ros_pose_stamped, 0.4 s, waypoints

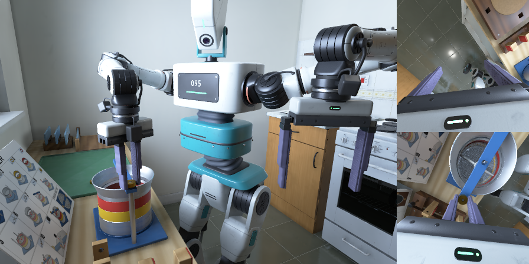R 462 71 201, 0 0 -100, -100 -3 0, 27. L 270 470 274, 0 0 -100, 64 -77 0, 128. Base. Camera 750 609 484, -69 -68 -24, -70 71 1
right_pose: {position: {x: 0.4616, y: 0.0712, z: 0.2008}, orientation: {x: 0.717, y: -0.697, z: -0.001, w: 0.001}}
right_gripper: {position: 0.0272}
left_pose: {position: {x: 0.2701, y: 0.4701, z: 0.2738}, orientation: {x: 0.939, y: 0.343, z: 0.002, w: 0.001}}
left_gripper: {position: 0.1280}
base: {forward: 0.0000, left: 0.0000, turn_left: 0.000}

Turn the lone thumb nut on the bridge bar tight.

right_pose: {position: {x: 0.4626, y: 0.0712, z: 0.2008}, orientation: {x: 0.716, y: -0.698, z: -0.001, w: 0.001}}
right_gripper: {position: 0.0423}
left_pose: {position: {x: 0.2703, y: 0.4702, z: 0.2736}, orientation: {x: 0.939, y: 0.343, z: 0.002, w: 0.001}}
